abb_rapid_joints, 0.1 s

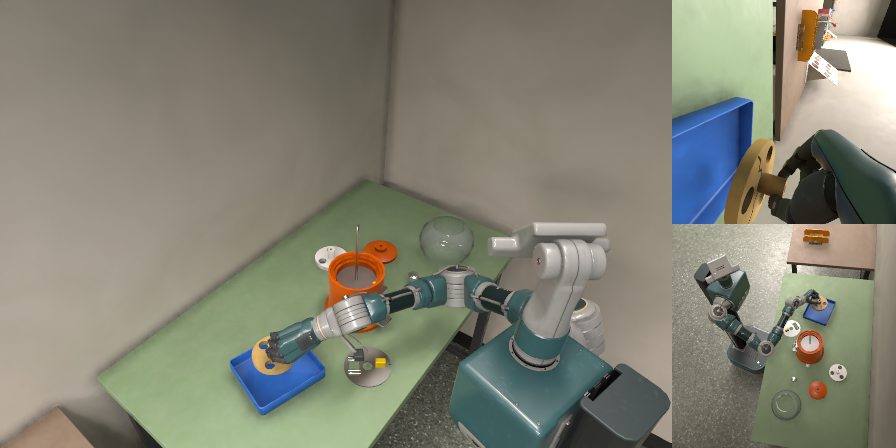R joints 63 9 -76 102 31 -47 -32, 519 257 974, 80 25 -55, -30 95 0, 8, tips 15 31 124, 15 62 125, 7 45 63, -10 43 56, -22 42 51. Torso joints 681. Base. Camera -162 555 1910, 64 -46 -61, -59 -81 -1
MoveAbsJ [62.8,9.2,-76.4,101.9,31.3,-47.4,-31.7], vmax, fine, tool0;
g_MoveTo 8.1;
Set_thumb [15.0,30.8,124.0];
Set_index [15.2,62.4,125.4];
Set_middle [6.6,45.3,62.6];
Set_ring [-9.9,42.9,55.8];
Set_little [-21.8,41.7,50.5];
Set_torso [681.1];
Set_base [0.0,0.0,0.0];

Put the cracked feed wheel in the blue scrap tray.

MoveAbsJ [62.8,9.5,-76.3,101.7,31.8,-46.9,-31.9], vmax, fine, tool0;
g_MoveTo 0.0;
Set_thumb [16.2,46.9,119.0];
Set_index [17.4,46.4,120.1];
Set_middle [6.6,45.4,62.5];
Set_ring [-10.0,43.1,55.7];
Set_little [-21.4,41.7,50.4];
Set_base [0.1,-0.1,0.0];
